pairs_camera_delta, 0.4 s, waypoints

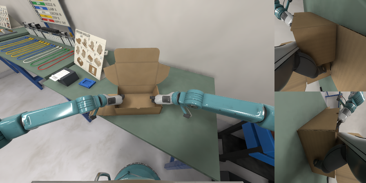R 127 47 579, -5 -1 100, -100 0 -5, 12, tips 16 36 122, 21 64 124, 4 63 124. L -120 38 593, -1 -16 99, -100 2 -1, 0, tips 14 -40 124, 21 -52 124, 3 -51 125. Base. Head 0 49. Camera 1301, 0 -66 -75

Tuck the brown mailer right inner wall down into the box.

R: position x=+4 y=-1 z=-1 rotation rx=-0.1 ry=-1.7 rz=+1.5 grip=-12 thumb thumb_x=+3 thumb_y=+30 thumb_z=-14 index index_x=+0 index_y=-20 index_z=-7 middle middle_x=+1 middle_y=-13 middle_z=-5 | L: position x=-1 y=+2 z=+3 rotation rx=-0.5 ry=-0.1 rz=+0.0 grip=+1 thumb thumb_x=+6 thumb_y=-36 thumb_z=-20 index index_x=-1 index_y=+21 index_z=-12 middle middle_x=+2 middle_y=+14 middle_z=-7 | base forward=+0 left=+0 turn_left=+0.0
